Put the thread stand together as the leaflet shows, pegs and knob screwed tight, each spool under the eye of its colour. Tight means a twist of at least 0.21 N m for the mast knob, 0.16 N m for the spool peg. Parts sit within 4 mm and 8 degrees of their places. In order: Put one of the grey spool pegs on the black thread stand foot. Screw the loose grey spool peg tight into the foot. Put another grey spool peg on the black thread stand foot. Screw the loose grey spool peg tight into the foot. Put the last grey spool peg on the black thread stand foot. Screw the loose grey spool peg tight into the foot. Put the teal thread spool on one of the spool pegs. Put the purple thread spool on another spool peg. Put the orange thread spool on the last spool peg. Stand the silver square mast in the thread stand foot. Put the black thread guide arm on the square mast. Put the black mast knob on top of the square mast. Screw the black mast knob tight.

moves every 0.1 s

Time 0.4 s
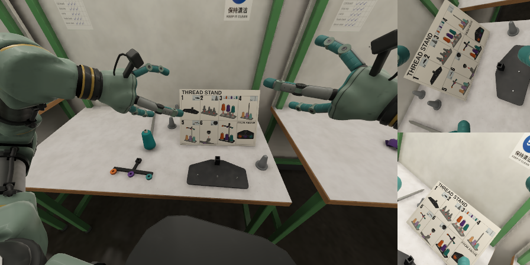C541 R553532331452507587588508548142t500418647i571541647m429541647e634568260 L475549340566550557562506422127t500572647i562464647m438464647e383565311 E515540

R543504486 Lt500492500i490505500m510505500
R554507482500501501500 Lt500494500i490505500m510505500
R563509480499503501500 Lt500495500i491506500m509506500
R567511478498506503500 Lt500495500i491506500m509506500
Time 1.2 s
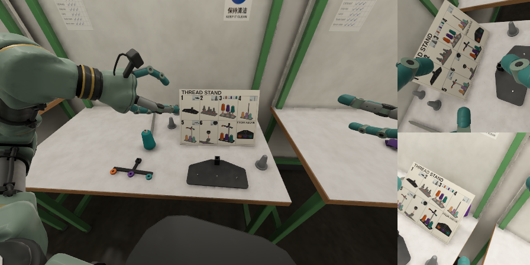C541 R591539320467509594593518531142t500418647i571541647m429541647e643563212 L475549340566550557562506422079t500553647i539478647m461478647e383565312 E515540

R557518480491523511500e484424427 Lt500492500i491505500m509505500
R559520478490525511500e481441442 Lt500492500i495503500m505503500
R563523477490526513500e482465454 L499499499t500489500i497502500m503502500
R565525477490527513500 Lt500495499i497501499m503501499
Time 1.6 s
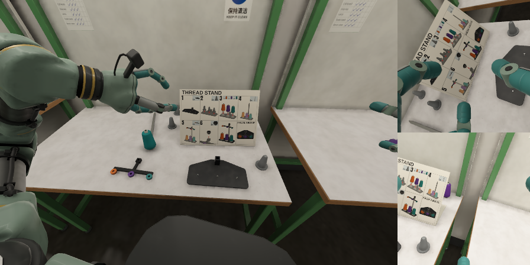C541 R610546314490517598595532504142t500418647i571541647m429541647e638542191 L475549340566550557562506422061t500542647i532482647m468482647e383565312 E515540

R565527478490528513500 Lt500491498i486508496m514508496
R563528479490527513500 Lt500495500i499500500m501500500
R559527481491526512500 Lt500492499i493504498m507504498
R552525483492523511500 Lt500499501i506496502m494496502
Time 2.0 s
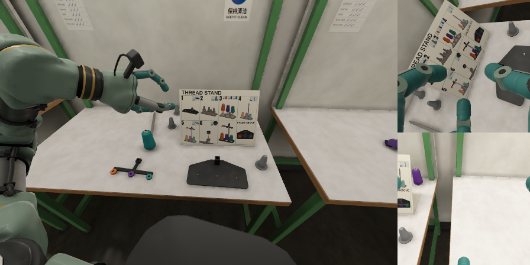C541 R630555309515527595587543474142t500418647i571541647m429541647e634539184 L475549340566550557562506422045t500534646i525485645m475485645e383565312 E515540

R543521486493519509500 Li505497501m495497501
R532516489494515507500
R520509493
R509504496
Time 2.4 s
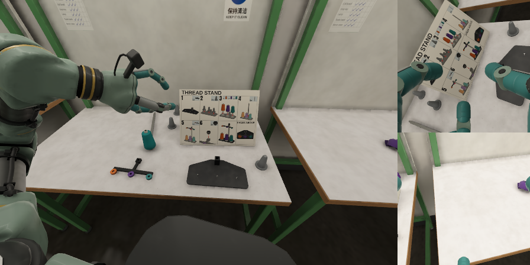C541 R640561305527534590578547459142t500418647i571541647m429541647e634539182 L475549340566550557562506422055t500536647i531482647m469482647e383565312 E515540

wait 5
L499498499
R498498498 L498498498
R498497498
hold
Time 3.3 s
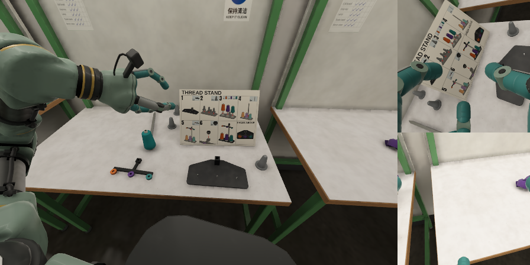C541 R641561305527534590578547458142t500418647i571541647m429541647e634538182 L475549340566550557562507422055t500536647i531482647m469482647e383565312 E515540

hold
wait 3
L501499499500501500500
R499499499 L503500498499502500500
L507501496498504499500
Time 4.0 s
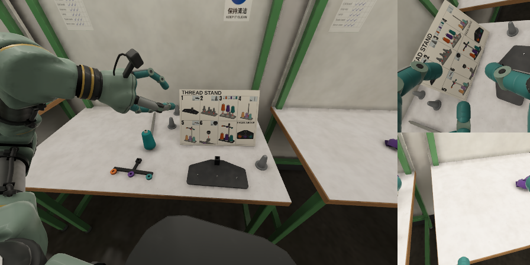C541 R641561305527534590578547458142t500418647i571541647m429541647e634538182 L475549340566550556562506422055t500536647i531482647m469482647e383565312 E515540

L511502495496507499500e505503505
L516503493495509498500e505502505
L520504491494512498500e507504507
L523504488492514497500e508505508
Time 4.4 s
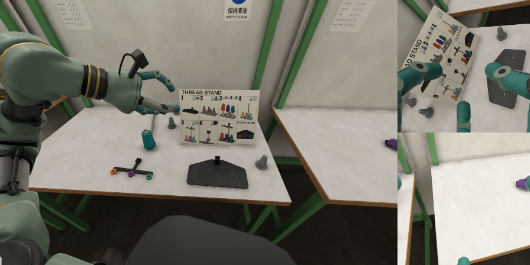C541 R641561305527534590578547458142t500418647i571541647m429541647e634538182 L479550338571551548555502417055t500536647i531482647m469482647e385565314 E515540

L527504486490516495500e511505509
L530503484489518494500e514507511
L533502482487519492500e516508512
L535499480486521490500e516509512
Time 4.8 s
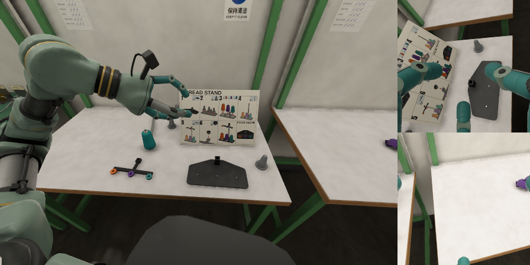C541 R641561305527534590578547458142t500418647i571541647m429541647e634538182 L489551333581552529539490409055t500536647i531482647m469482647e388567317 E515540

L537496478484521488500e518509513
L537492477482522486500e519509513
L537487478480521484500e522510514
L537482480478520482500e525512515
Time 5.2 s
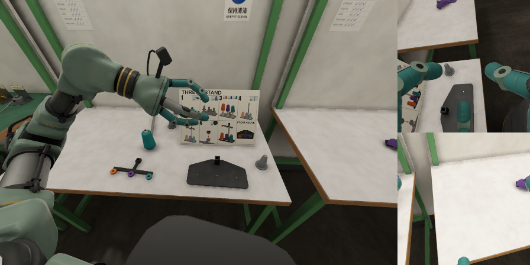C541 R641560305527534590578547458142t500418647i571541647m429541647e633538182 L501549326590543500515469406055t500536647i531482647m469482647e394569321 E515540

L537478484475518480500e524511514
L537474489473516479500e528512515
L537471497470514478500e527511514
L537469506468510478500e529512514
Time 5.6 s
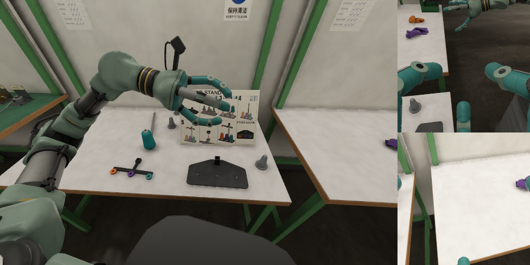C541 R641560305527534590578547458142t500418647i571541647m429541647e633538182 L513542321595519474489444418055t500536647i531482647m469482647e402572325 E515540

L537470516466507478500e530514513
L537472527464502479500e533513513
L538477538463499480500e533514512
L540485548461494483500e535514511
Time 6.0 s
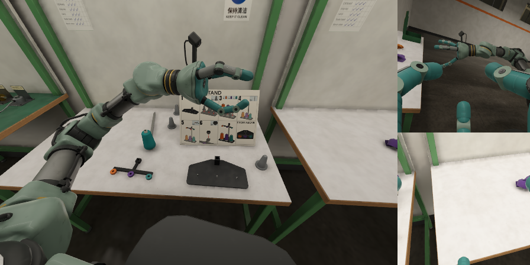C541 R640561305527534590578547458142t500418647i571541647m429541647e633538182 L524532328594487468470423444055t500536647i531482647m469482647e411576329 E515540

L542496557460491486500e535514510
L544509565459488490500e535512509
L545523570459485495500e536512508
L547536571460482499500e537512507
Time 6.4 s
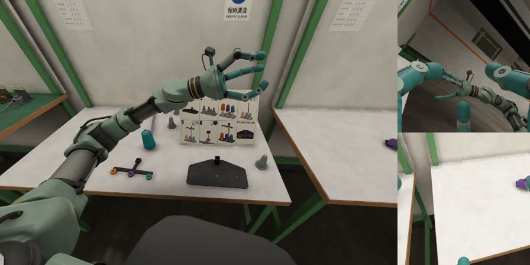C541 R640560305527534590578547458142t500418647i571541647m429541647e633538182 L538532347593465488463410477055t500536647i531482647m469482647e422579332 E515540

L550546566463480503500e540512506
L553551556468479507500
L553553545472479511500
L551555535476480515500e546502505
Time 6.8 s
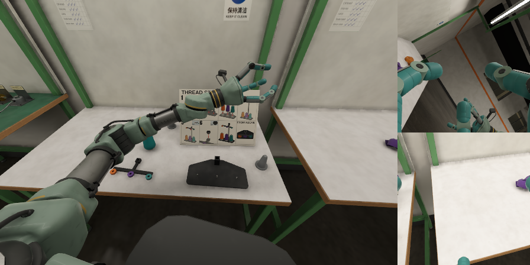C541 R640561305527534590578547458142t500418647i571541647m429541647e633538182 L554547367594471520470405504055t500536647i531482647m469482647e434582334 E515540

L546557527478481518500e544502503
L540561518480482521500
L535564510481484523500e540498501
L530566503483486525500e539497500
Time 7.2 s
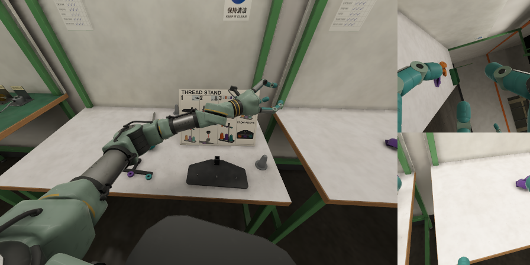C541 R640561305527534590578547458142t500418647i571541647m429541647e633538182 L568567375591496542486403522055t500536647i531482647m469482647e447583335 E515540

L525566497485488526500e538497499
L520564492487490527500e536496498
L515561487489492527500e534497497
L511557483490494527500e532494497
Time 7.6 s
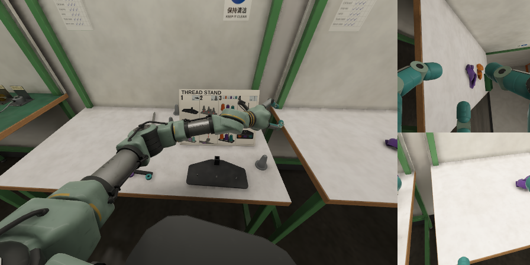C541 R640561299527534590578547458142t500418647i571541647m429541647e633539176 L575589368582527550509407536055t500536647i531482647m469482647e457583328 E515540

L507553481491496526500e531496496
L504548479492497525500e529495496
L500542479494498524500e526497495
L498537479495499522500
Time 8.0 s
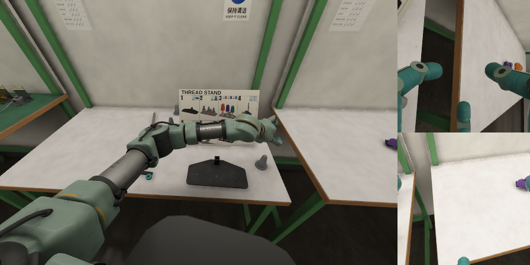C541 R640561299527534590578547458142t500418647i571541647m429541647e633539176 L577606363569552550531416545055t500536647i531482647m469482647e466582327 E515540

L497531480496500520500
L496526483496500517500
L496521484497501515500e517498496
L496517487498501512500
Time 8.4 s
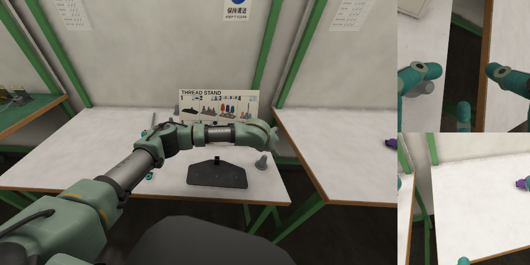C541 R640561299527534590578547459142t500418647i571541647m429541647e633539176 L576616357558567547547426548055t500536647i531482647m469482647e471581326 E515540

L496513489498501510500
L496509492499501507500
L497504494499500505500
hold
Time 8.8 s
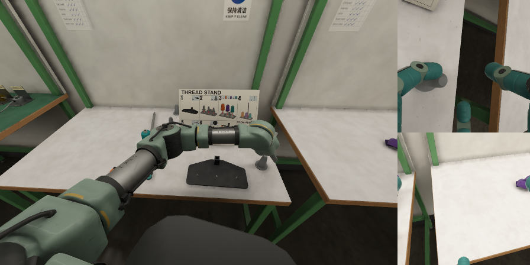C541 R640561299527534590578547459142t500418647i571541647m429541647e633539176 L575620354552573546554431549055t500536647i531482647m469482647e474580325 E515540

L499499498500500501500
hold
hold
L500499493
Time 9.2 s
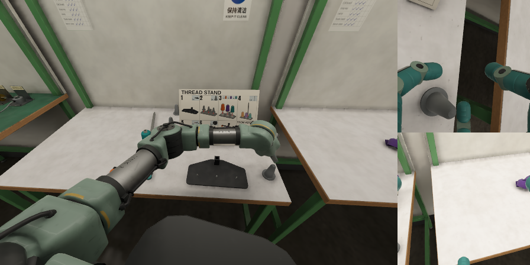C541 R640561299527534590578547459142t500418647i571541647m429541647e633539176 L575620354551573545555432549055t500536647i531482647m469482647e474580325 E515540

L502500486
L505503477
L508506472
L508509472
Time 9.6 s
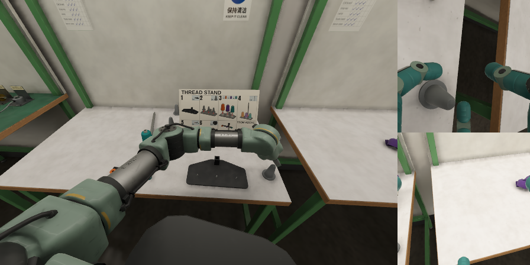C541 R640561299527534590578547459142t500418647i571541647m429541647e633539176 L576621349551573545555432549055t500536647i531482647m469482647e476581324 E515540

L506510475
L504509481
L502506486
L501504491
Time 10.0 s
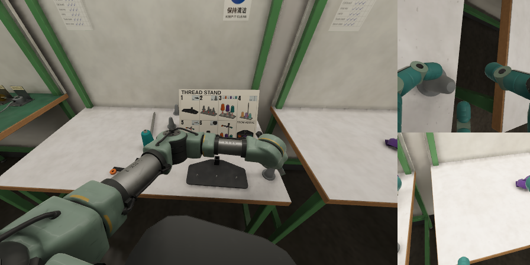C541 R640561299527534590578547459142t500418647i571541647m429541647e633539176 L578624343551573546554432549055t500536647i531482647m469482647e478584323 E515540

hold
hold
hold
hold
L499504499
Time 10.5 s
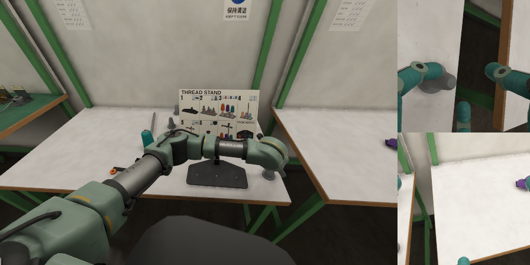C541 R640561299527534590578547459142t500418647i571541647m429541647e633539176 L578625341551573546555432549055t500536647i531482647m469482647e478584322 E515540

L499511499
L499522499
L499528500
L499528500
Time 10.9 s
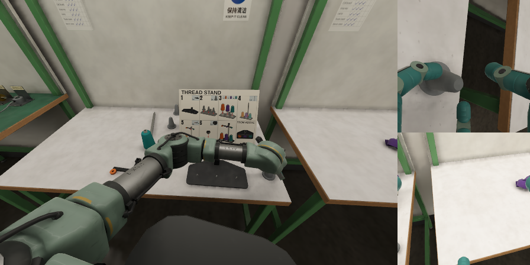C541 R640561299527534590578547459142t500418647i571541647m429541647e633539176 L578630341551573545555432549055t500536647i531482647m469482647e478588321 E515540

L499525499
L499518499
L499513499
hold
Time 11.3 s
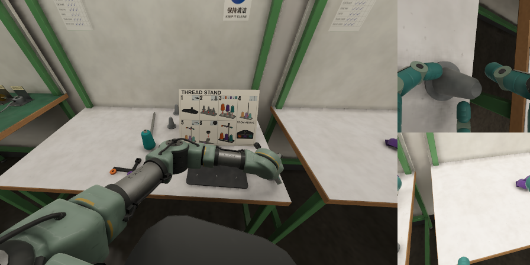C541 R640561299527534590578547459142t500418647i571541647m429541647e633539176 L579637341551573545555432549055t500536647i531482647m469482647e478592320 E515540

hold
L499500499
hold
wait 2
Lt500495500i496503500m504503500
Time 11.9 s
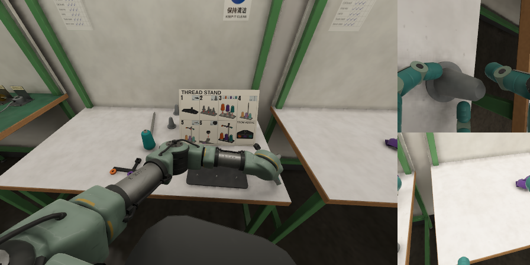C541 R640561299527534590578547459142t500418647i571541647m429541647e633539176 L579638341551573546555432549055t500536647i531482647m469482647e478592320 E515540

hold
Lt500495500i496503500m504503500
Lt500495500i496502500m504502500
Lt500495500i496502500m504502500
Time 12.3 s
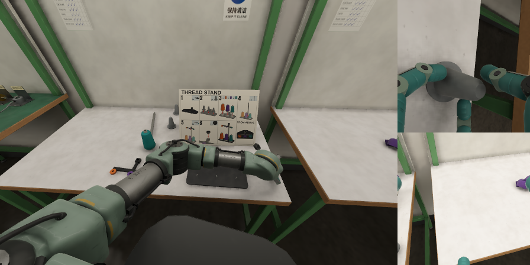C541 R640561299527534590578547459142t500418647i571541647m429541647e633539176 L579638341551573545555432549044t500529647i526485647m474485647e478592320 E515540

Lt500495500i496502500m504502500
Lt500495500i496502500m504502500
Lt500495500i496502500m504502500
Lt500495500i496502500m504502500
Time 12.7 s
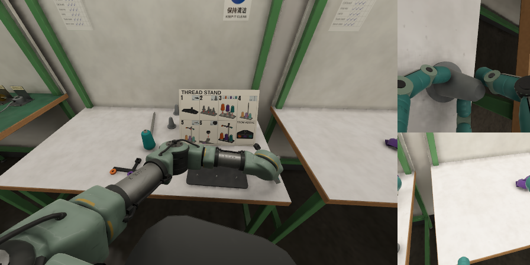C541 R640561299527534590578547459142t500418647i571541647m429541647e633539176 L579638341551573546555432549033t500523647i522487647m478487647e478592320 E515540

Lt500499500i499500500m501500500
Lt500494497i493504497m508504497
Lt500488495i485509493m515509493
Lt500484493i481511490m519511490
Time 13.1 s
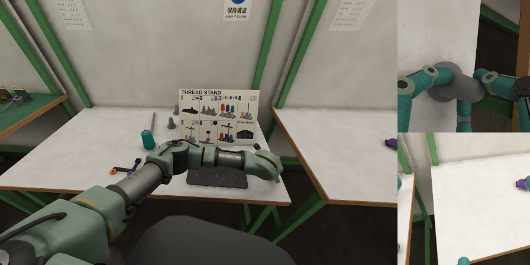C541 R640561299527534590578547459142t500418647i571541647m429541647e633539176 L579638341551573545555432549028t500520646i520489646m480489646e478592320 E515540

Lt500486494
L499497500t500488494i481509490
L499493500m519508491
L496485499
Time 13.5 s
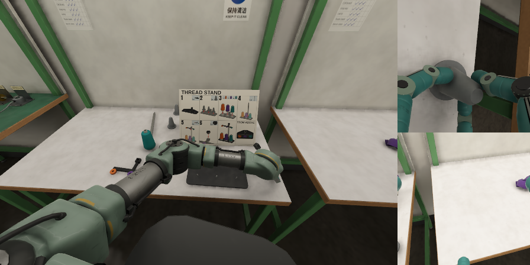C541 R640561299527534590578547459142t500418647i571541647m429541647e633539176 L579638341551573545555432549026t500518645i520489646m480490646e478592320 E515540

L492475498500499500500
L480470496499496501500
L462471494497492502500e478491511
L445479492496489503500t500490496i480509490m520507490e467494513
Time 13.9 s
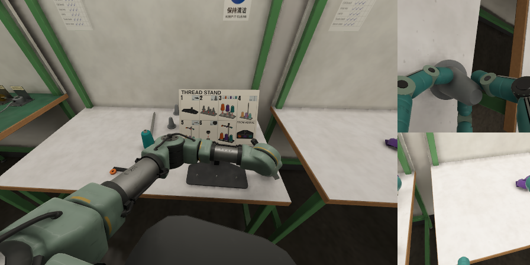C541 R640561299527534590578547459142t500418647i571541647m429541647e633539176 L572630340548575546553433552026t500518645i520489646m480490646e475588322 E515540

L434487490496487504500e460498512
L432494490496487504500
L436500490496488504500
L445503491496489504500
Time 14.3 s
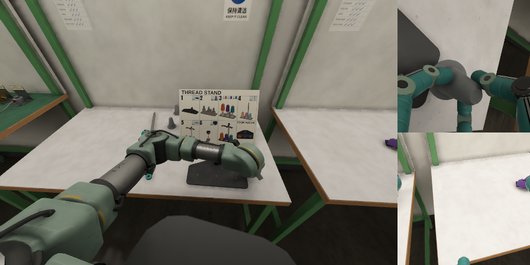C541 R640561305527534590578547458142t500418647i571541647m429541647e633538182 L552628344539578549548438562026t500518645i520489646m480490646e463587332 E515540

L456505493497491503500i479508490m520507490
L467505494497493503500
L476504496
L484503497t500491496i479508490m521506490
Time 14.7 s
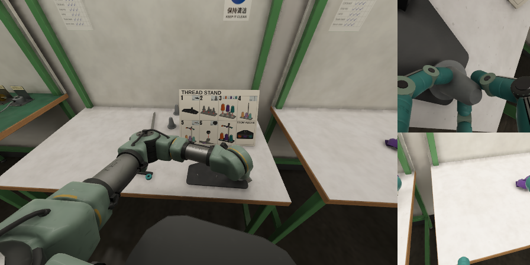C541 R640561305527534590578547458142t500418647i571541647m429541647e633538182 L542629342533580549545441567026t500518645i520489646m480489646e456587333 E515540

L490501498499498501500
hold
hold
hold
hold
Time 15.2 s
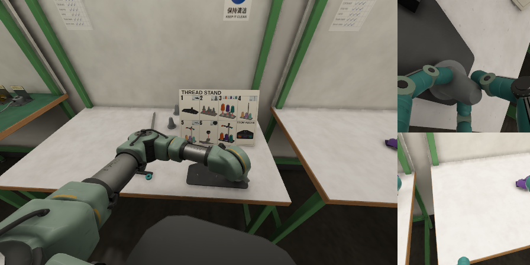C541 R640561305527534590578547458142t500418647i571541647m429541647e633538182 L540630342532581549544441568026t500518645i520489646m480489646e454587333 E515540

L500501500t500492496i479507489m522506489
L500505501
L501509501
L501511500
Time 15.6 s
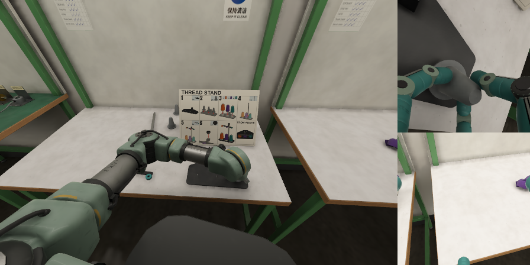C541 R640561305527534590578547458142t500418647i571541647m429541647e633538182 L541632342532581549544442568026t500517645i521489646m480489646e454588333 E515540

L500510500
L499508500
L499506500t500493497i478506489m522506489
L499504499
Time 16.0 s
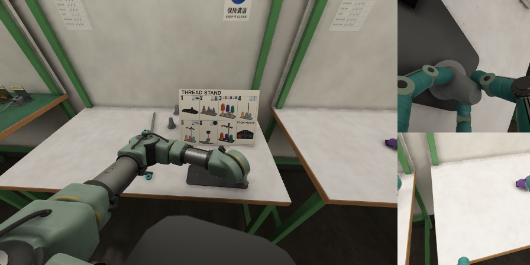C541 R640561299527534590578547459142t500418647i571541647m429541647e633539176 L541636336532581549544442568026t500518645i521489646m480489646e454591326 E515540

L499502499
Li478506490m521505490
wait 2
Lt500496499i488503496m511503496
Lt500499500i499500500m501500500
Lt500501500i501499500m499499500
Lt500503500i502499500m498499500
Lt500504500i503498500m497498500
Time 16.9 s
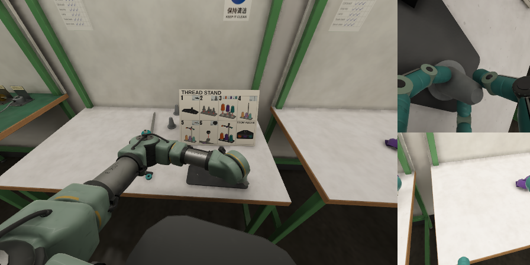C541 R640561305527534590578547458142t500418647i571541647m429541647e633538182 L541635343532581549545442568032t500521646i523488646m478488646e454591332 E515540

Lt500510500i507495500m493495500
Lt500511500i508494500m491495500
Li505497500m495497500
Lt500505500i501499500
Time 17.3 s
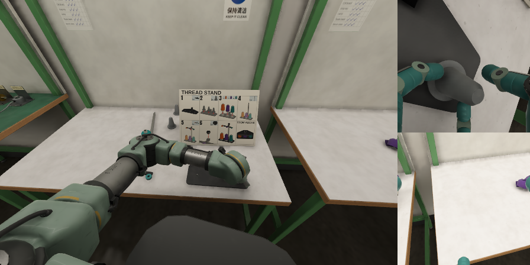C541 R640561305527534590578547458142t500418647i571541647m429541647e633538182 L541636342532581549544441568051t500533646i530483646m471483646e454591332 E515540

hold
Lt500501501
hold
L499498500499500500500
L499498500496499502500
L499496501490497504500
L500495501484494507500
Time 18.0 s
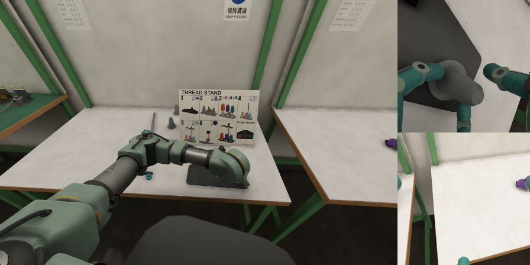C541 R640561305527534590578547458142t500418647i571541647m429541647e633538182 L541636342530583546545445570051t500534647i529483646m471483646e455590332 E515540

L500493502478490509500
L501492501473484511500
L501491501470477510500
L501491501469468510500
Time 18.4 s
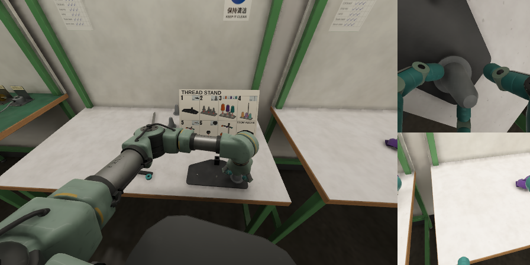C541 R640561305527534590578547458142t500418647i571541647m429541647e633538182 L541634343516595527538469587051t500534647i529483646m471483646e461581334 E515540

L501492501472459508500
L501493500477450506500
L500495500484443504500
L499496500490437502500
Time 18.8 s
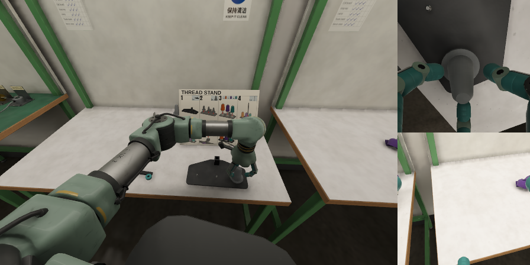C541 R640561299527534590578547458142t500418647i571541647m429541647e633539176 L541634336502600504492496600051t500534647i529483646m471483646e469573328 E515540

L499497499495433501500
L498498499498431500500
L499498499500431500500e504485501
L499499500500431500500
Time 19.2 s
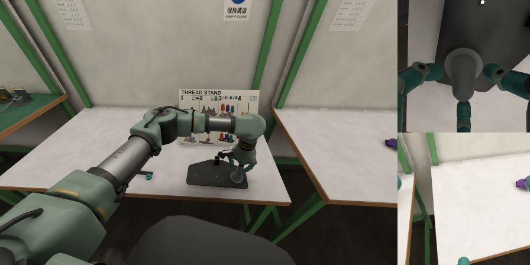C541 R640561299527534590578547459142t500418647i571541647m429541647e633539176 L541633336500600500429500570051t500534647i529483646m471483646e471567329 E515540

L499499499500430500500
L499499499500430500500
L499498499500430500500
L499498499500430500500
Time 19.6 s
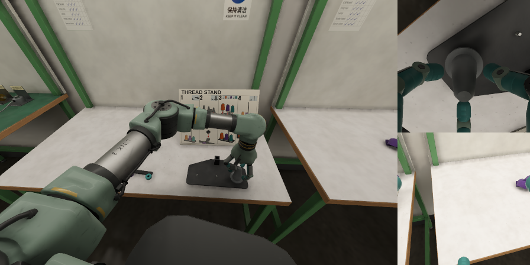C541 R640561299527534590578547459142t500418647i571541647m429541647e633539176 L541633336500600500400500504051t500534647i529483646m471483646e471562329 E515540

L498498499500430499500
L498499499500430499500
L498498500500430500500
L499499500500430500500
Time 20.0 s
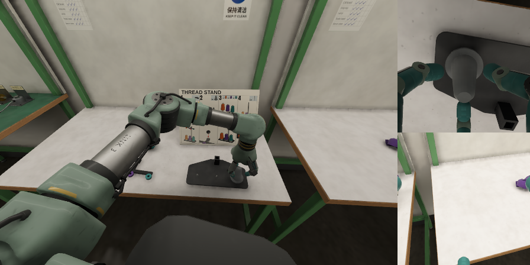C541 R640561299527534590578547458142t500418647i571541647m429541647e633539176 L541633336500600500424500435051t500534647i529483646m471483646e472556329 E515540

L499498500500430500500
L499498500500431500500
L499498499500433500500
L499498499500436500500
